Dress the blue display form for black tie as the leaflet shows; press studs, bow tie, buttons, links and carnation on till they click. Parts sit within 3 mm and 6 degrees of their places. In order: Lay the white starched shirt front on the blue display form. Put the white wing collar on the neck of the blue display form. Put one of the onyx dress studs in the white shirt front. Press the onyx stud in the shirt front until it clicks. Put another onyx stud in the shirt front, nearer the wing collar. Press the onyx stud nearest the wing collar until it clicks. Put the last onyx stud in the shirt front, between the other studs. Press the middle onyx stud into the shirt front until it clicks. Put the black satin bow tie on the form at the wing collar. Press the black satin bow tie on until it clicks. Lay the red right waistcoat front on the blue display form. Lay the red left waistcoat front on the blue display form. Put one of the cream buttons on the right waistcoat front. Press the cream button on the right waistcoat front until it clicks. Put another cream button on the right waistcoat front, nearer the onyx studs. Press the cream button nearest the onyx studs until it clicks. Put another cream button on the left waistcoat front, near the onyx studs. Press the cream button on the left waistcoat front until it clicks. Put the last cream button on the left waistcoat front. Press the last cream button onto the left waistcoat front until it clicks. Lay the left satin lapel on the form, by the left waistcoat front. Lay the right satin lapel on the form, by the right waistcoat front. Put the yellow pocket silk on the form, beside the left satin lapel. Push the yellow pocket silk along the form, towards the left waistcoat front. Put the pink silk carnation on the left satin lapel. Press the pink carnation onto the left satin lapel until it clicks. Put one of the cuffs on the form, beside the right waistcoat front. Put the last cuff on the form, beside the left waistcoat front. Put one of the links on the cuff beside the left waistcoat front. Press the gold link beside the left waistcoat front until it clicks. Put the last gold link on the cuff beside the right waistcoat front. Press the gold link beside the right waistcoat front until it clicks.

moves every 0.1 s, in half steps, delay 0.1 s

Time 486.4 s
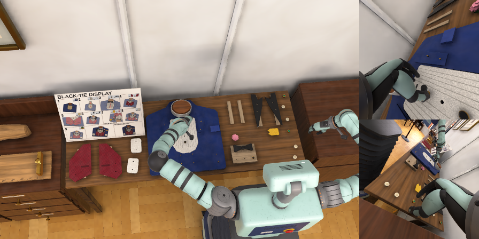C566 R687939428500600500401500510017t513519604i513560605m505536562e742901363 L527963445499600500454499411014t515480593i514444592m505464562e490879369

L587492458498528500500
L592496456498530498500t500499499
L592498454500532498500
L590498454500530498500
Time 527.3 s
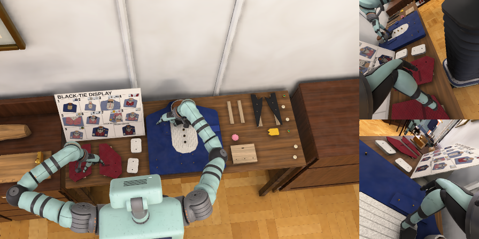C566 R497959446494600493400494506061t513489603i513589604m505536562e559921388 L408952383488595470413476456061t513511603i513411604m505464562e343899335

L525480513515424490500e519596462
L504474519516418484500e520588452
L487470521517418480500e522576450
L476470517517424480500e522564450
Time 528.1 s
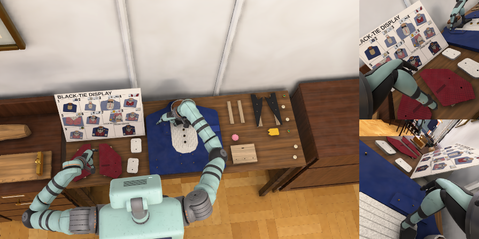C566 R497959446494600493400494506061t513489603i513589604m505536562e559921388 L410942391530595501502501400061t513511603i513411604m505464562e350931317

L498496500
hold
hold
hold
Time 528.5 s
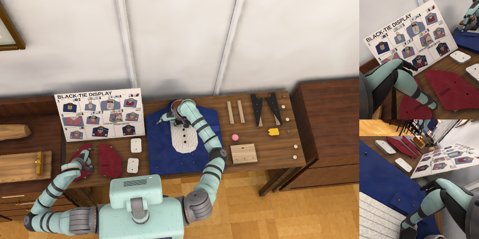C566 R497959446494600493400494506061t513489603i513589604m505536562e559921388 L408942392532594506511502401061t513511603i513411604m505464562e351932315

hold
hold
L500496498
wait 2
R493484491498504500500t500501500i500499500 L500512498t500499500i500504501
R486470484498510500500t500507501i500494501 L500528498t500494501i500512501
R480458479498516500500t500512501i500489501 L500540496t500489501i500517501
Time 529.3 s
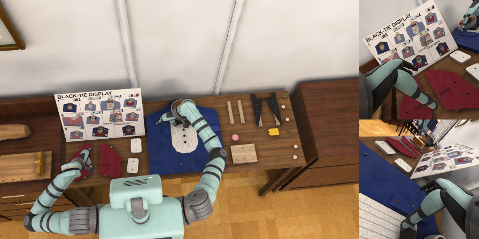C566 R496958446494600492400494507060t513489603i513588604m505536562e559920388 L408943392532594506511502401060t513510603i513412604m505464562e352933314

R475450473496520500500t500515501i500485501 L500550496t500485501i500515501
R466446466496524501500t500513500i500487500e522478501 L500554498t500487500i500513500
R459452459494530501500t499513500i499488500 L500552498t500488500i500508500
R457468456494534503500t499504500i499495500 L500546498t500487500
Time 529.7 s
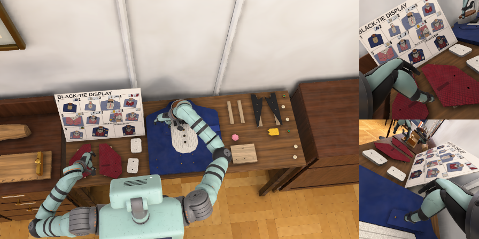C566 R490948440493599491403495523038t513504604i513573605m505536562e564917387 L408954392533594506510502401037t513496605i513430605m505464562e357940308

R457484456494534503500t500507500i500495500m500500499 L500538498t500495500i500504500e525522481
R455494456494534503500t500502500i500498500m501500500 L500530498t500497500
R455496454494534503500t500504500i500495500 L500520498t500498500
R455498454494534503500t500504500i500496500 L500512498t500499500
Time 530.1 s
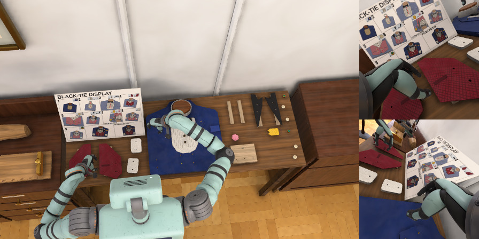C566 R480944431489599489412496547027t513512604i513566605m505536562e566915387 L408963392532594506510502401025t513487605i513436605m505464562e361944303

R453496454494534503500t500504500 L500504498t500498500i500502500m500500499
R453496454493534505500t500504500i500496500m499500500 Lt499500500i500499500m500500501
R455498454495536505500t500501500i500499500e469520504 Lt500497500i500502500m500500499
R455498454495536505500t500502500i500497500e463522506 Lt500498500i500499500m500500501
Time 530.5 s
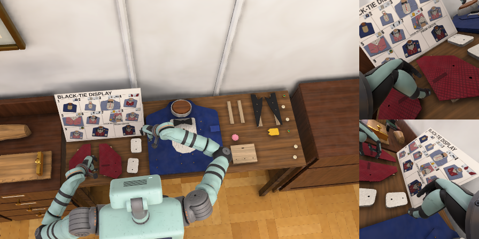C566 R470944421484598488427496569021t513516604i513562605m506536562e563917388 L407965392532594506510502401022t513486605i513438605m505464562e362945302

R455496452495534505500t500501500i500501500e457520509 Lt500497500i500503500m500500499
R455498452495534505500t500501500 Lt500499500i500499500m500500501
R455498454495536505500t500499500
R457502456495536505500t500499500 Li500499500
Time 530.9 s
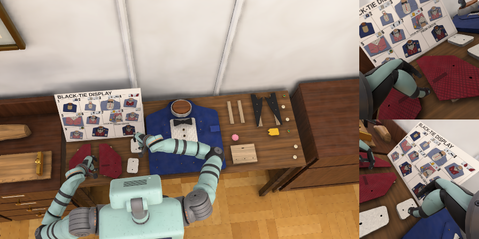C566 R459944411477597490449497586020t513517604i513561605m505536562e554921389 L407965391532594506511502401020t513483605i513439605m505464562e362945302

R461510457498534504500
R465530459498530504500
R468548464498524504500
R473554471500520504500
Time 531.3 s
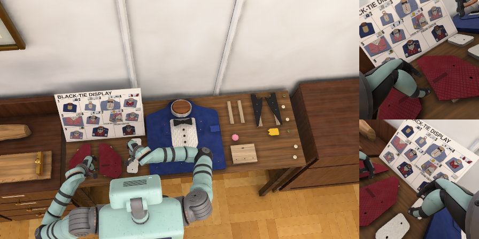C566 R450948402472596494472498596021t513516604i513562605m505536562e541927389 L407965392532594506511502401020t513483605i513438605m505464563e362945302

R479552475500516504500
R484544480500514502500
R488538482500512502500
R492528487500508502500
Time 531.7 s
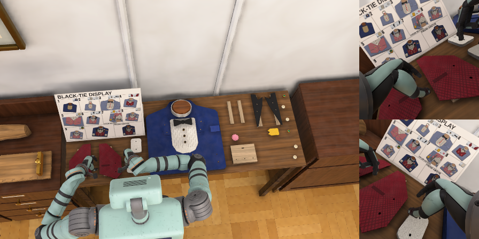C566 R444959397469595497485498599021t513516604i513562605m505536562e534936384 L407965391532594506511502401020t513483605i513438605m505464563e362945303

R493520489500506502500
R497510494
R500502496
hold
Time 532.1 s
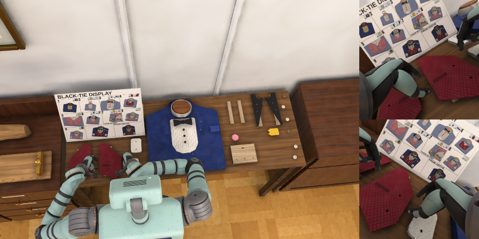C566 R442965395468595499490498599021t513516604i513562605m505536562e532939381 L407965391532594506511502401020t513483605i513438605m505464563e362945303

R502498498
hold
hold
R502506498500502500500e502498502 L502504498500498500500
R502514498502502502500 L504512497
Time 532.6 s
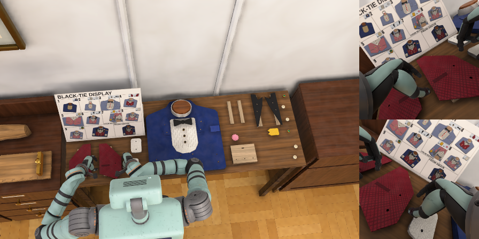C566 R442965395468595499490498600021t513516604i513562605m505536562e532939381 L407965392532594506511502401020t513483605i513438605m505464563e362945303

R502516498 L504516497
R502514498 L504514499
R502512498 L502512498
R500510498 L502510498
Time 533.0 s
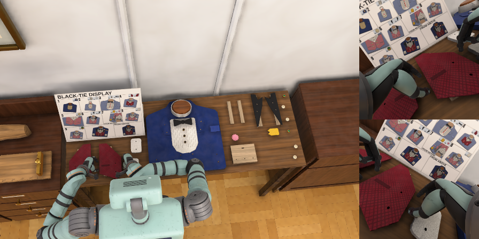C566 R442969395467594499491497600021t513516604i513562605m505536562e533940380 L408969391532594506511502401020t513483605i513438605m505464563e364946301

R498504498 L506504499
R494500497 L508498499
R492498497 L510496499
R492496497 L510496499
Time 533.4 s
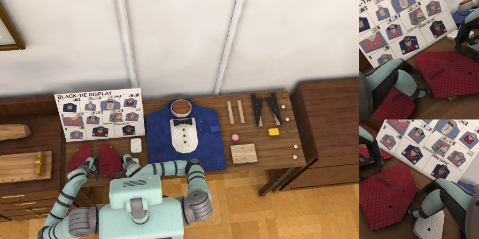C566 R441971395467594499491497600021t513516604i513562605m505536562e532940380 L409970391532594506511502401020t513483605i513438605m505464563e365947301

R494496497 L510498499
R496496498t501500500 L510498499t501501500
R498496498500500500500
Rt503500500 L506496499500500500500
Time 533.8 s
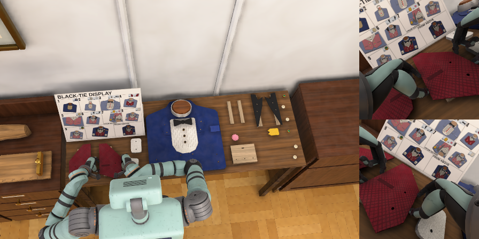C566 R440970395467595500491497600021t510516604i512562605m505536562e531940380 L410970392532594506512502401020t511483604i512438605m505464563e366948301

Ri501500500 Lt503501500
Rt504501500
R498496498 L506496499t504501500
R498486498t505501500 L506486499
R500476498e495492507 L508476499t505501501
R508470499t506500500 L516470500i502500501
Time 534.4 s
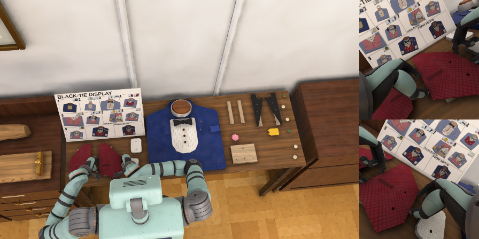C566 R440970395468595499491497600020t511516604i512563605m505536562e530940380 L410969392532595506512502401021t511484604i512438605m505464563e365948302

R518466500t506500501i501500500 L526466501
R532468502 L540468503t506500500
R542472503t507500501i502499500 L550470506
R542476503e535490506 L552472506i501501500
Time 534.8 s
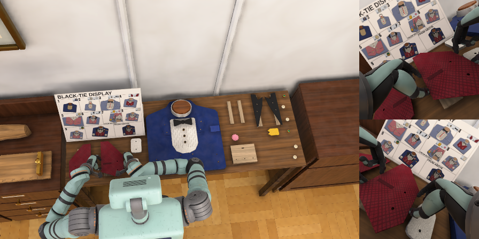C566 R444963395467595500491497600021t511516604i512563605m505536562e534939381 L414964392532595506512502401021t511483605i513437606m505464563e365948307

R538478503 L548476504t506501500
R532478502 L542478503
R528480501t507500500 L538480503
R522484501 L534484502
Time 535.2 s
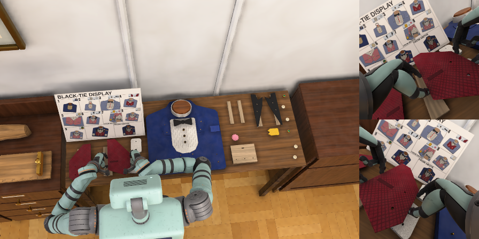C566 R453959397467595500491497600021t512516605i513562605m505536562e542937382 L422959394531595506512502401021t512484604i513438606m505464563e369951316

R516488500i501500501 L528486501i501501499
R508492497t507501500 L518490500t507501500
hold
Ri501499500
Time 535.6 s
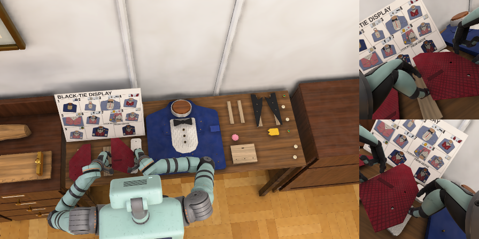C566 R458957397468595500491497600021t512516605i513563606m505536562e546936382 L427956395532595506512502401021t512484604i513438605m505464563e372952320

Lt505500500i501500500
Lt502498500i500501500m500500499
Lm500500498 B500493500
Ri500499500 Lt502498500 B500480500
L514496498m500500498 B500466500
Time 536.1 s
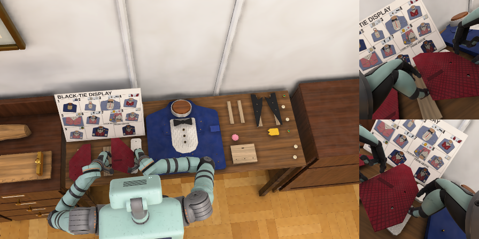C566 R458957397468595500491497600020t513516605i513562606m505536562e547936382 L427957395532594506512502401020t510483604i512438605m506464562e373952321

B500454499
Rt507500499 B500446499
B500442499
Rt507501499i501500499 B500442499
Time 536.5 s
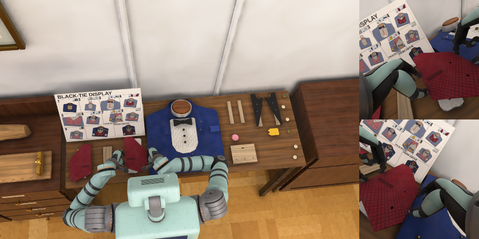C566 R478957399468595500491497600021t513516605i513562606m505536562e567936383 L447956397532595506512502401020t510483604i512438605m506464560e392952323

B500446499
B500453500
B500463500
Rt502503500i500498500 B500476499
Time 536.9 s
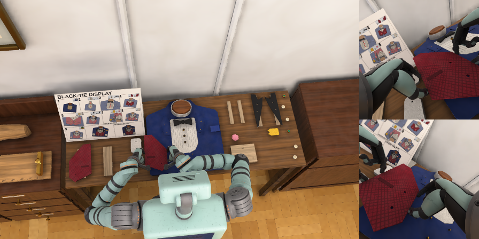C566 R502957402467594500491497600021t513516604i513562605m505536562e589936386 L472956399531595506511502401020t509483604i512438605m506464560e415952325

Rt500507500i500494500m500500498 B501490500
Rt501509499i501492499m501500497
Rt501509499i501492499
Rt502506499i501494499m500500497
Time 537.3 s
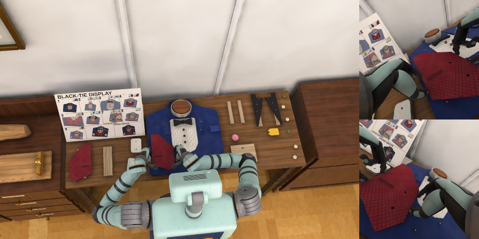C566 R509957403467594500491497600018t511518604i512561605m505536561e595937387 L478956400531595506511502401020t510483604i512438605m506464560e421952326

Rt502503500i501497500m500500497
Rt502500500i501499500
Rt502499500i501500500m500501498
Rt502499500i501500500m500501500
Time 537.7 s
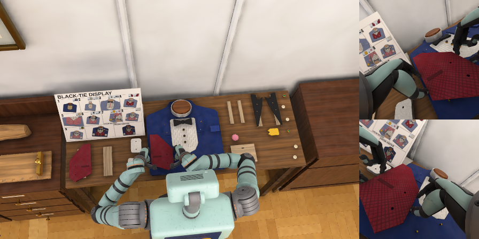C566 R508957403467595500491497600015t511521604i512560605m505536557e596937387 L477956400532595506511502401020t510483604i512438605m506464560e421952326

Rt502499500i501500500m500500501
Rm500500503
R500498498t502499501 L506498499
R510500499t502498501m500500502 L516500500
